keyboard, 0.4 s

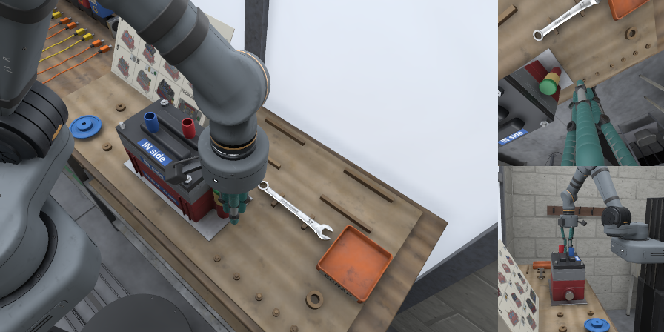R -15 544 291, -1 100 0, 87 1 -48, 16. Base. Camera 1560, 2 81 59, 100 -2 0

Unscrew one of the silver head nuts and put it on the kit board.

> d33 f75 s26 e24 x4
